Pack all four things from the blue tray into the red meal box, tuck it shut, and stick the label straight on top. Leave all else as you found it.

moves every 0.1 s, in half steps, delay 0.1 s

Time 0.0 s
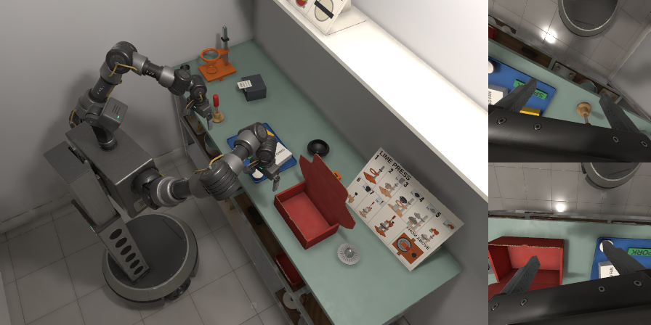C555 R516831459500600500429500570110e477753409 L447831538500600500429500571110e379745544

hold
R500498500 L500498500
R500490500e500492500 L500492500e500492500
R500482500e500482500 L500482500e500482500
R497472501e500472500 L499472502e500472500
R497466501e500466500 L497466501e500466500
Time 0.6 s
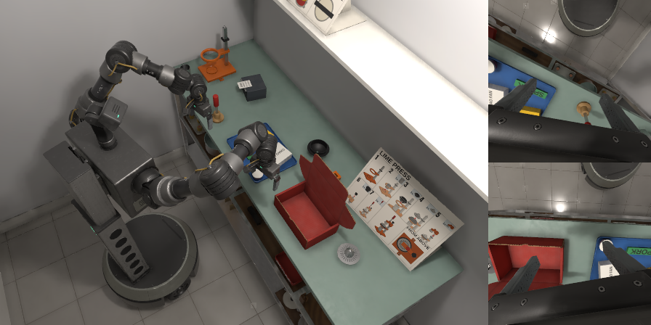C555 R516829459500600500429500571110e477750409 L448829538500600500429500570110e379742544

R499456502e500458500 L498458499e500460500
R500450500e497454501 L500450500e498454499
R500446500e496450503 L500446500e497452498
R498450499e497452501 L500448500e498454499
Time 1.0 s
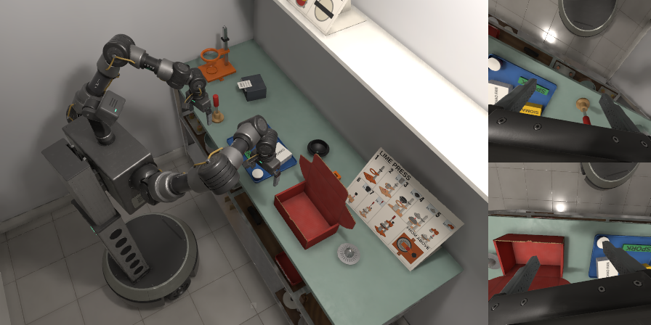C555 R516820459500600500429500571110e476741410 L448819538500600500429500570110e378733544

R500454500e500454500 L500454500e500454500
R500454500e500454500 L499454502e500454500
R500454500e500454500 L500454500e500454500
R500454500e500456500 L500454500e500454500
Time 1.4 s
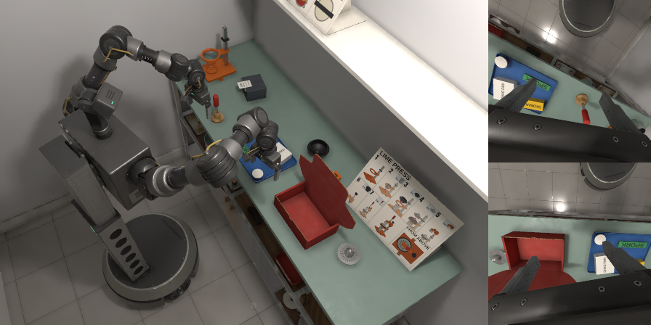C555 R516810459500600500429500570110e476732410 L448810538500600500429500570110e378723544

R500452500e500454500 L498454499e500454500
R500456500e500456500 L497456501e500454500
R498456499e500456500 L499454502e500456500
R498458499e500458500 L500456500e500456500
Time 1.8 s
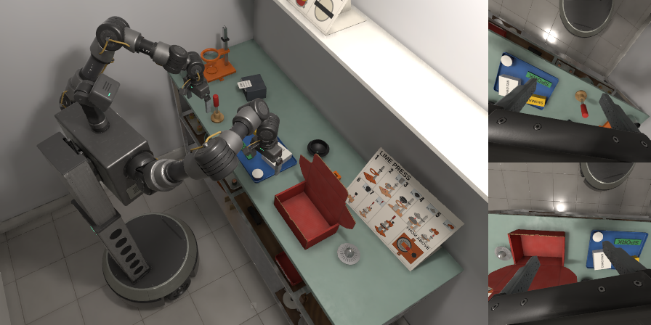C555 R516800459500600500429500570110e476722410 L447800538500600500429500570110e378714544

R499456502e500456500 L500458500e500456500
R499454502e500456500 L500456500e500456500
R500456500e500456500 L500456500e500456500
R500454500e500456500 L500454500e500456500
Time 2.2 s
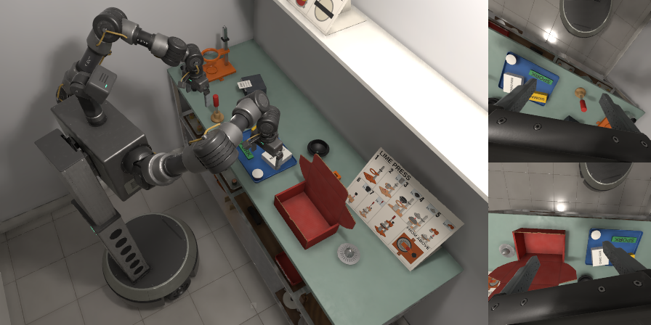C555 R516791459500600500429500570110e476713410 L448791538500600500429500570110e378705544

R500456500e500456500 L498458499e500456500
R500460500e500458500 L498460499e500458500
R500458500e500458500 L499458502e500458500
R498458499e500458500 L499456502e500458500
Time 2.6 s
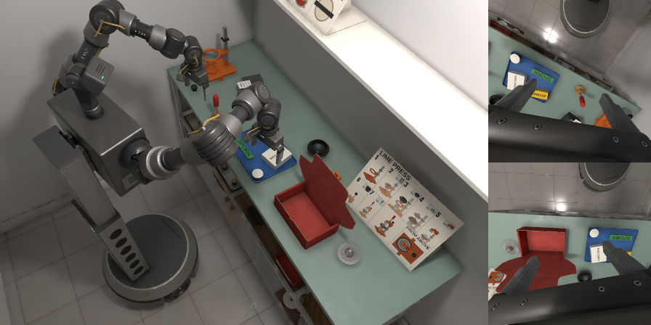C555 R516783459500600500429500571110e476705410 L447783538500600500429500571110e378696544

R497458501e500458500 L500458500e500458500
R499458502e500458500 L500458500e500458500
R500458500e500458500 L500458500e500458500
R500456500e500458500 L500458500e500458500
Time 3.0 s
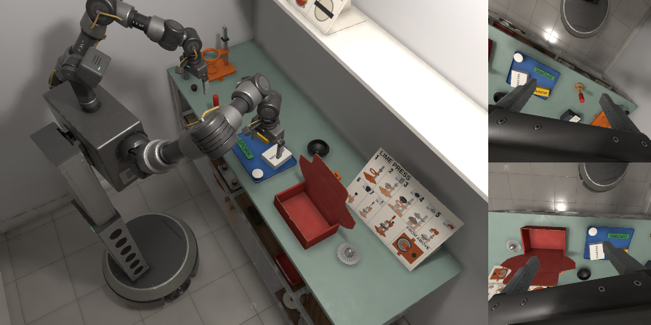C555 R516774459500600500429500571110e476696410 L448774538500600500429500570110e378688544

R500456500e500458500 L500458500e500456500
R500456500e500456500 L497456501e500456500
R498456499e500456500 L497456501e499456502
R497458501e500458500 L500456500e501458503
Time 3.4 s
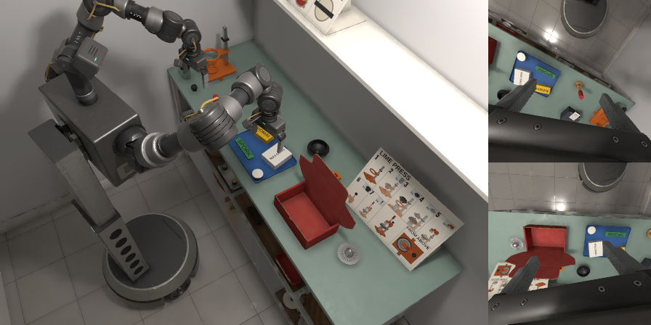C555 R516765459500600500429500570110e476687410 L447765538500600500429500570110e378679544

R499462502e503460499 L500462500e502458501
R500470500e506462497 L500470500e505460503
R500478500e504474497 L500480500e503472502
R500488500e501486498 L500488500e501486503
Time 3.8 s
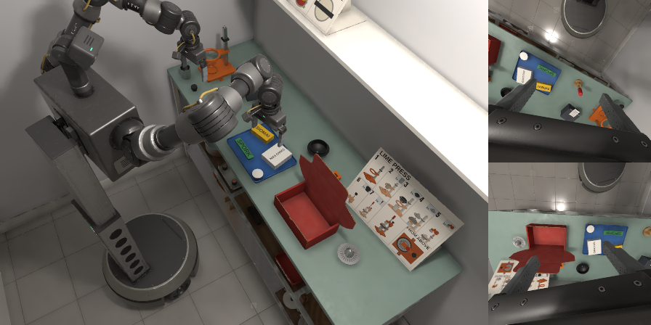C555 R516758459500600500429500570110e477680409 L447758538500600500429500570110e379671544

hold
hold
hold
hold
R499498497
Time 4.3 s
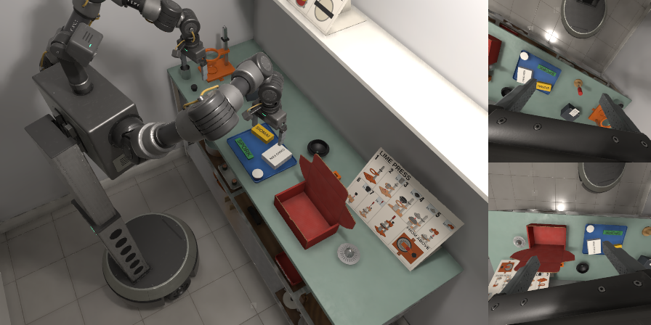C555 R516757459500600500429500570110e477679409 L447757538500600500429500570110e379671545

R502498492502498501500
R505498487505496503500
R508498482510494503500
R510500474511492504500
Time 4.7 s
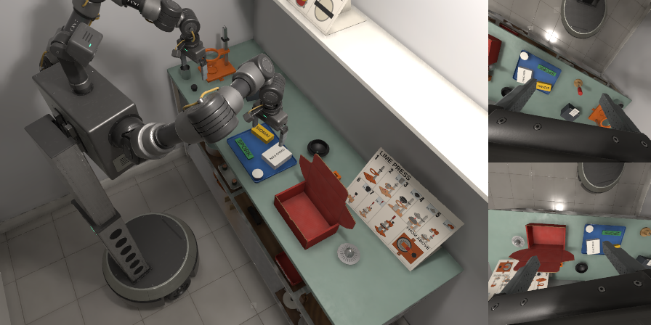C555 R517757456498600503427497569110e477681406 L447757538500600500429500570110e379671545

R510502469511490504500
R510504465516488504500
R511506463519484503500
R513512459520482504500e494532444
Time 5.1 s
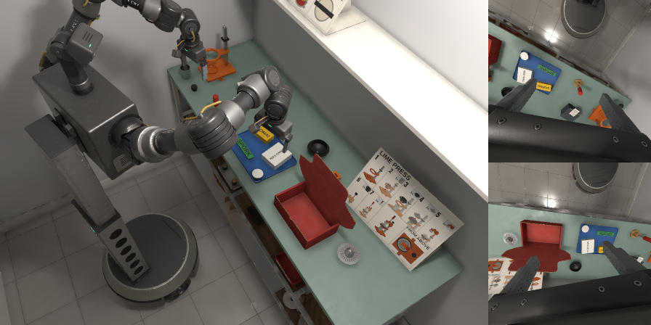C555 R519758450495599514422487561110e476686396 L447757538500600500429500570110e379671545

R514516458525480505500e494538444
R513522459528478504500
R510528462531474501500
R509536466532470500500
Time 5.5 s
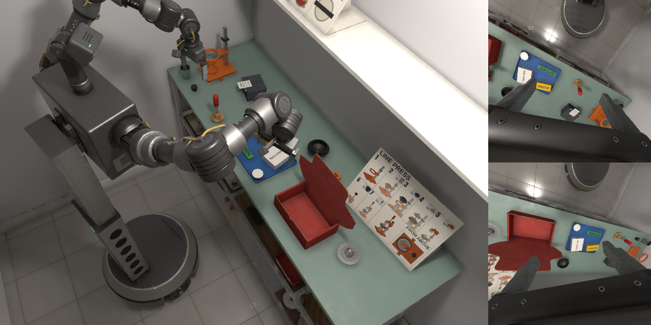C555 R522762441489594532414475544110e475696384 L447757538500600500429500570110e379671545

R508542473536468497500
R508548482540466495500
R504554493543462492500e512590458
R503562506545460489500e517600469
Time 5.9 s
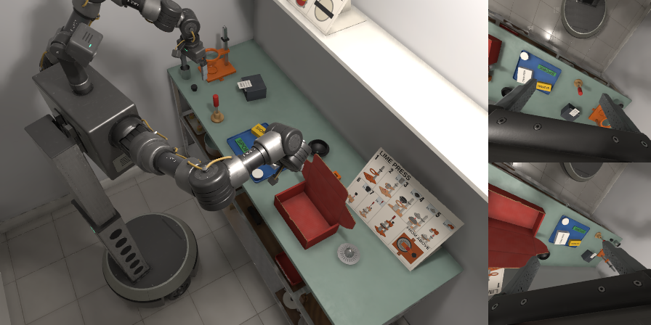C555 R523772437481582554406470513110e477712374 L447757538500600500429500570110e379671545

R503564520547458485500e522604480
R501566535549456482500e527606492
R497564551552454476500e530606508
R493562570555452471500e535606524
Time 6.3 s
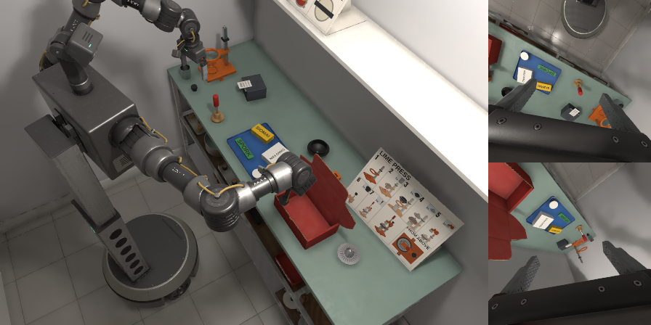C555 R523785443471563572404485475110e482734372 L448757538500600500429500570110e379671545

R492556585557452468500
R490548600556452465500
R486542611556452460500e547580572
R485530622559452455500e551566585
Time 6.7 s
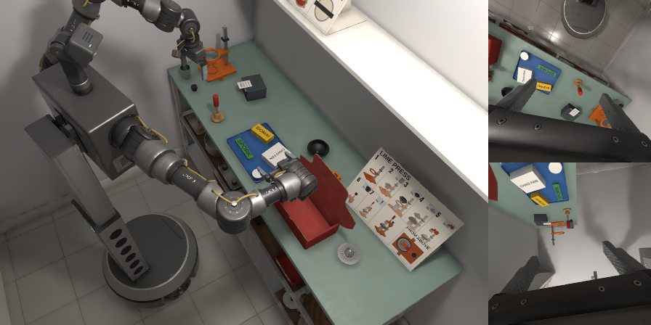C555 R521796463457541581420524445110e491753383 L447757538500600500429500570110e379671545

R479518628558452452500e550548596
R474508637560452449500
R475498639558454445500
R478496639551458441500
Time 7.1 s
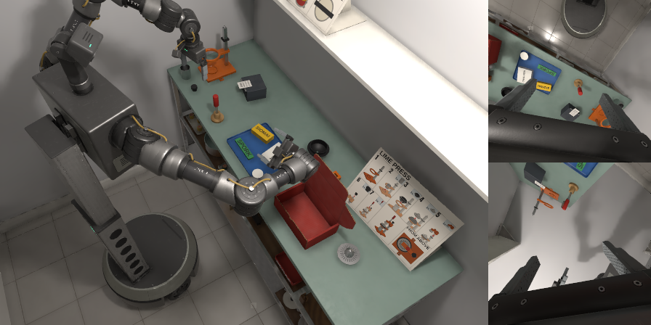C555 R517798490441526577457570444110e501760404 L448757538500600500429500570110e379671545

R483494637543460439500
R489492627533462436500
R499486618528464433500
R504478608525464429500e510434622
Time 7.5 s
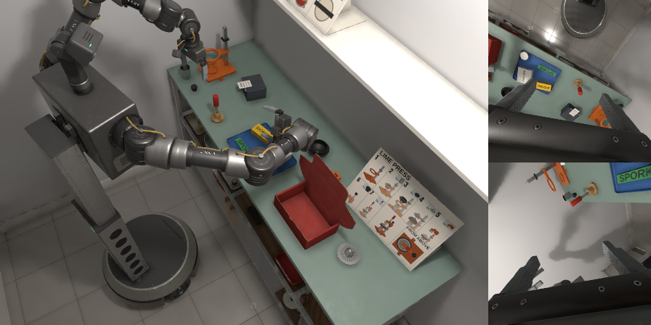C555 R515797516434535567508591460110e508753430 L448757538500600500429500570110e379671545

R512466598525464427500
R519452590522462423500
R529440580520462422500
R536428568518462423500e473398590
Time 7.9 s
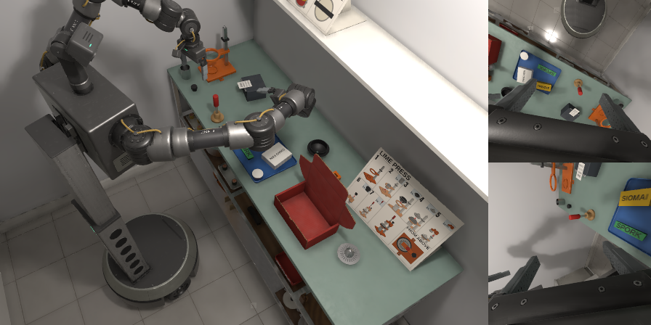C555 R519788535442558557562577484110e507735452 L448757538500600500429500570110e379671544

R540418559516462422500e464400581
R535416552514456421500e457400570
R519434545513450427500e456420563
R496468537510444441500e462448557
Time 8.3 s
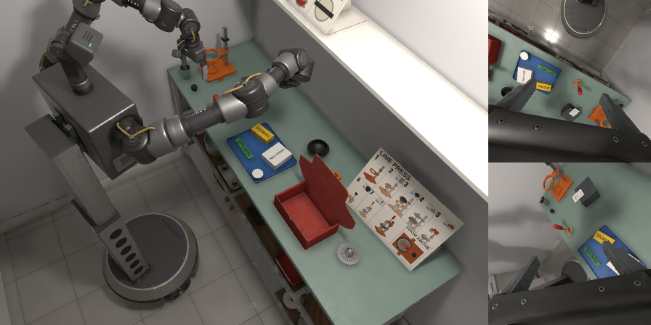C555 R526772545464579550593533516110e499716468 L447757538500600500429500570110e379671544

R476508530505442457500e473478549
R465530526505442471500e477496545
R459544521504444480500e486510538
R456548514503446486500e487514536
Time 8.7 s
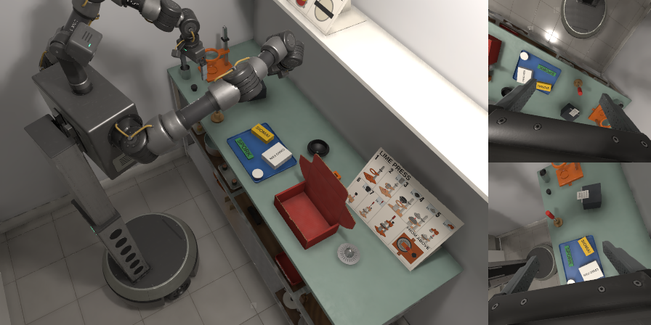C555 R520776551465586538584510553110e494714477 L447757538500600500429500570110e379671545

R455546511504452489500e489516533
R456542510505456491500
R459538507504460493500
R466534504502466497500
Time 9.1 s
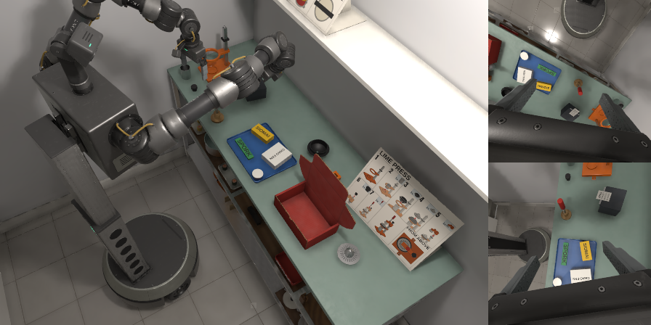C555 R511785553461587529563503578110e492716482 L447757538500600500429500570110e379671545

R473528503504472497500e491514520
R477522504504478497500
R483518502503482499500
R487512499500488500500
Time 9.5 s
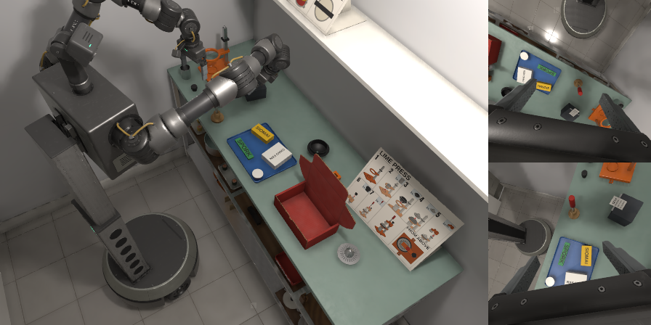C555 R507790554457587524549500587110e491719486 L448757538500600500429500570110e379671545

R491506500500494500500
hold
hold
hold
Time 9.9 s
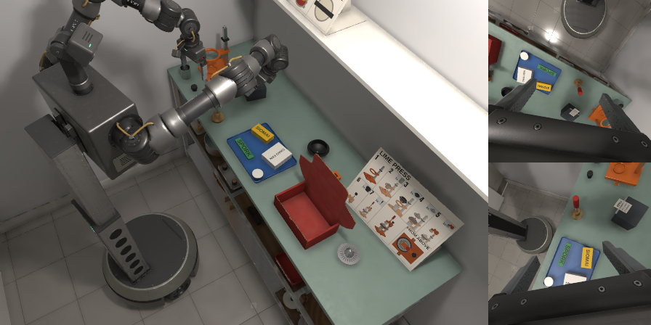C555 R506791554457587522546500589110e491719486 L447757538500600500429500570110e379671545

hold
Le504506514
Le509512525
R500500500 Le512518532
Le515520531
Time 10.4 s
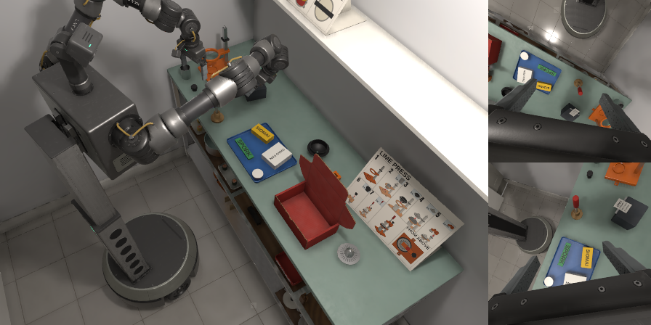C555 R506791554457587522546500589110e491719486 L447757538500600500429500570110e380673549

Le516524529
Le518524526
hold
hold
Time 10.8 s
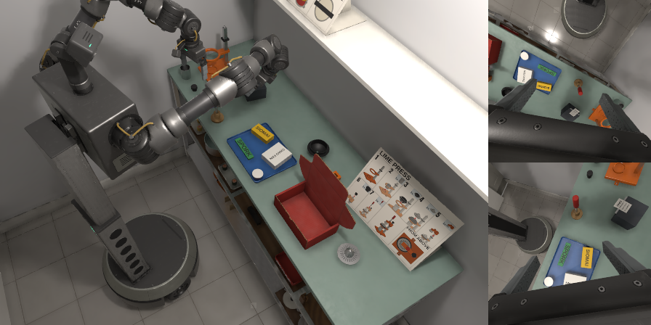C555 R506791554457587522546500589110e491719486 L448757538500600500429500571110e383677554

hold
hold
B500500496
B500500489
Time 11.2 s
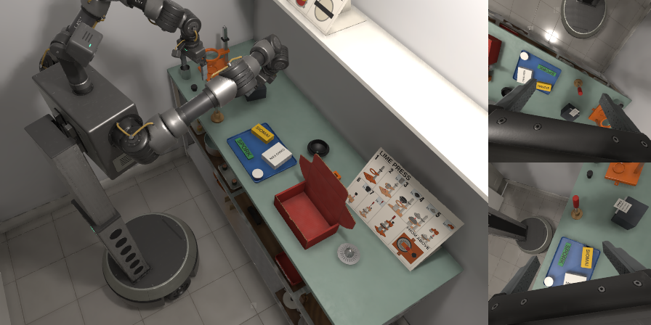C555 R506791553457587523547500588110e491719486 L448757538500600500429500571110e384677553

B500500480
B500500473
R503500495 B500500466
B500500459
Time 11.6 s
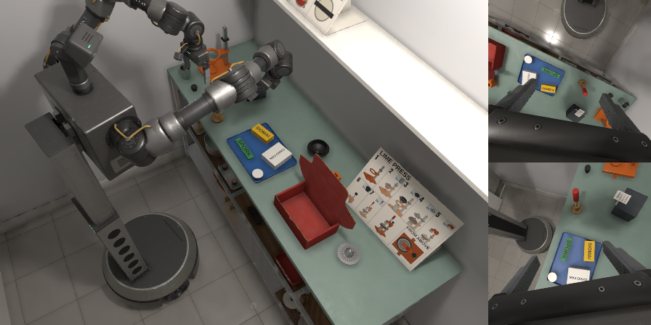C555 R512791542459587526553500585110e492719476 L452757531500600500435500576110e390677551

L500500496 B500500452
R499498497 B500500447
B500500441
B500500436
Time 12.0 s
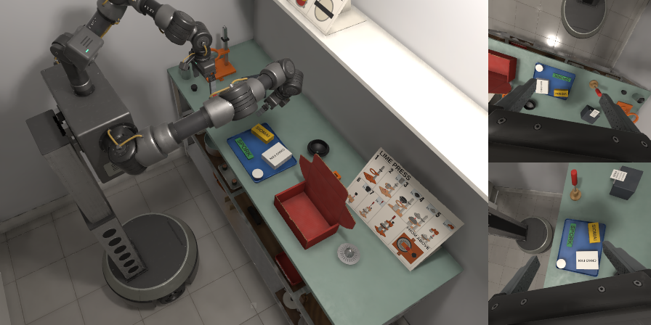C555 R521791516463587532566500575110e491719454 L461757515500600500447500585110e402677545

B500500431
B500500426
R499500497 B500500422
L499498497 B500500420
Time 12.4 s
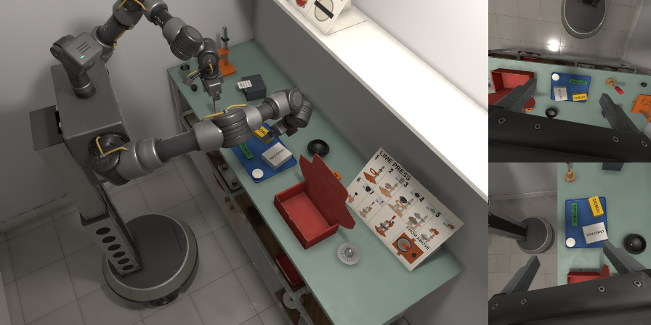C555 R527791479471587539580500559110e484719425 L468757491500600500467500594110e417677533

B500500418
R498498499 B500500417
B500500416
B500500413
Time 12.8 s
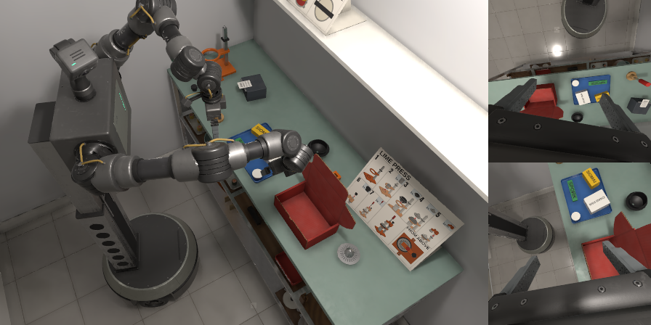C555 R524791437481587545593500538110e469719395 L469757462500600500491500600110e430677515

B500500415
B500500416
B500500417
B500500420
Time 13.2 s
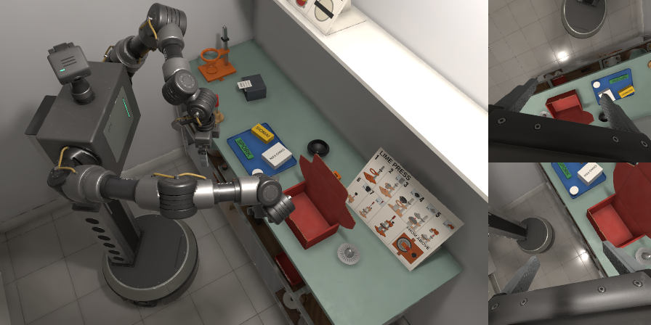C555 R510791395493587548599500514110e446719369 L464757434500600500516500599110e439677495

B500500424
B500500426
B500500432
B500500437
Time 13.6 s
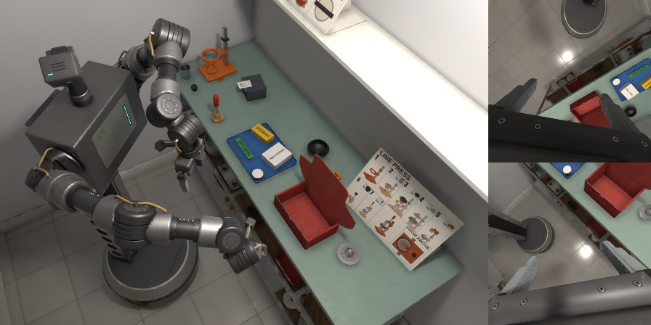C555 R490791364504587549600500492110e422719351 L453757411500600500537500593110e442677477

R501500503 L501500503 B500500442
B500500448
B500500454
R503498504 B500500461
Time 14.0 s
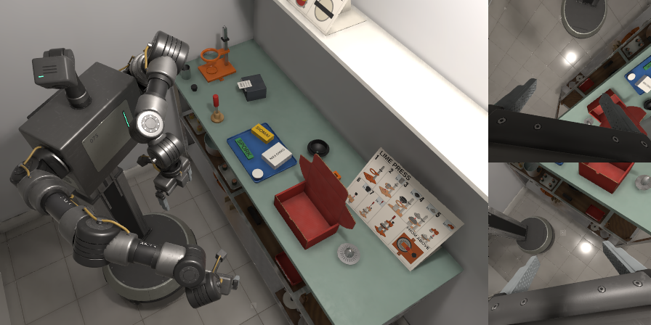C555 R472791344512587548597500476110e403719342 L442757397500600500551500586110e442677463

L503500504 B500500468
B500500475
B500500483
R503500504 L503498504 B500500491
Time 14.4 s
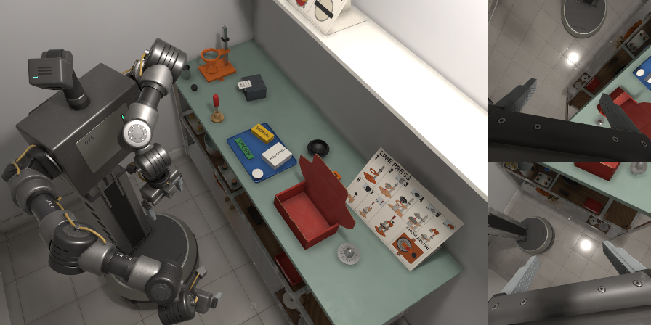C555 R462791335515587546595500469110e393719339 L437757390500600500558500581110e442677456

B502500497
R503500504 B507500500
B516500501
B526500500
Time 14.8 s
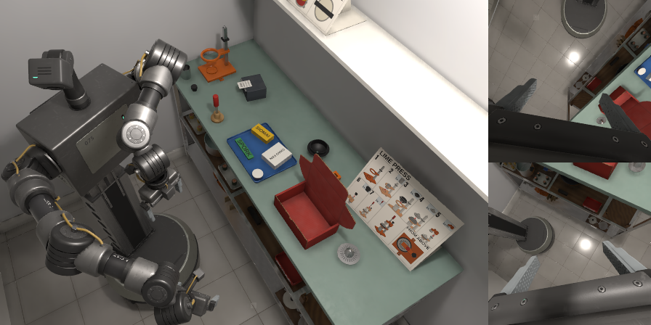C555 R463790334516587546595500468110e395719337 L438756389500600500558500581110e444677454

B536500500
B543500500
B550500500
B556500500
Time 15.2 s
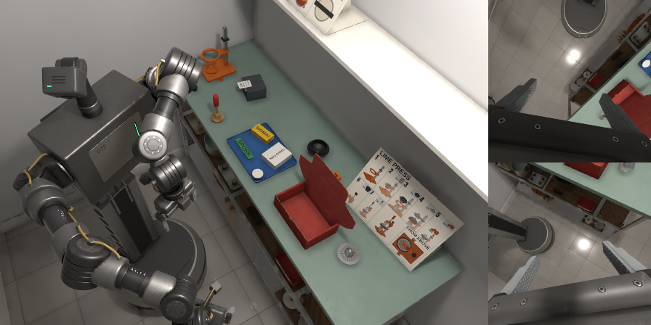C555 R478791323515587546595500468110e409719327 L453757378500600500558500581110e459677444

B560500500
B563500500
B564500499
L501502498 B565500499
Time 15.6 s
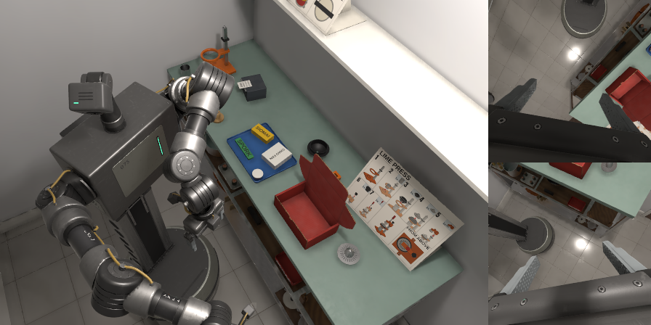C555 R499791307515587546595500468110e430719311 L475757362500600500559500581110e480677428

B565500500
B561500500
B557500499
B552500499
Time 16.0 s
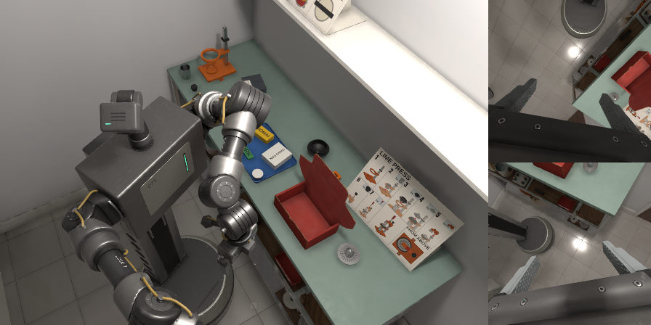C555 R521791291515587546595501468110e452719296 L497757346500600500559500581110e502677412

B546500500
B537500500
B530500500
B520500500
